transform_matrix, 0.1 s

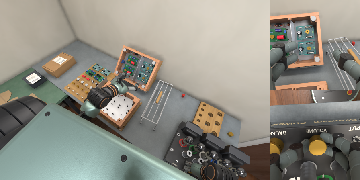R 221 -244 876, 2 5 -100, 15 99 6, 14, tips 0 -14 142, 12 16 145, -12 17 144. L 468 221 1121, 91 -20 -37, -25 -96 -10, 59, tips 0 39 146, 12 -37 147, -12 -37 147. Base. Camera 111 33 1609, 51 24 -83, 43 -90 0
right matrix: -0.988 0.151 0.022 0.221 0.152 0.987 0.053 -0.244 -0.014 0.055 -0.998 0.876; gripper: 0.014; thumb: 0.000 -0.014 0.142; index: 0.012 0.016 0.145; middle: -0.012 0.017 0.144
left matrix: 0.341 -0.250 0.906 0.468 -0.184 -0.963 -0.196 0.221 0.922 -0.100 -0.375 1.121; gripper: 0.059; thumb: 0.000 0.039 0.146; index: 0.012 -0.037 0.147; middle: -0.012 -0.037 0.147
base: 0.000 0.000 0.000

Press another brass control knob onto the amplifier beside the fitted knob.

right matrix: -0.988 0.153 0.009 0.219 0.153 0.987 0.057 -0.243 -0.001 0.057 -0.998 0.864; gripper: 0.000; thumb: 0.000 0.020 0.121; index: 0.012 -0.014 0.130; middle: -0.012 -0.012 0.131
left matrix: 0.343 -0.250 0.905 0.469 -0.185 -0.963 -0.196 0.220 0.921 -0.100 -0.377 1.122; index: 0.012 -0.038 0.147; middle: -0.012 -0.038 0.147
